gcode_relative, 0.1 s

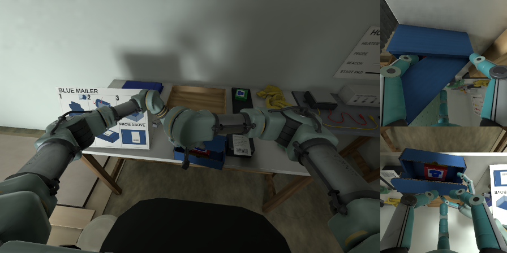R 460 47 218, 50 -1 -87, 43 87 24, 26, tips 0 -21 147, 18 10 147, -18 10 147. L 582 88 98, 2 -57 -82, 87 42 -27, 111, tips 0 65 147, 53 -32 147, -55 -32 147. Base. Head 6 48. Camera 104 11 690, 66 7 -75, 11 -99 0

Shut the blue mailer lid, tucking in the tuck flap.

T1 G91 G1 X0.3 Y-0.2 Z-0.2 A0.0 B0.0 C0.0 S26.1
T2 G91 G1 X0.1 Y-0.6 Z2.7 A0.0 B0.0 C0.0 S124.4
T2 M100 (thumb) 0.0 1.1 -0.9
M100 (base) 0.1 -0.1 0.0
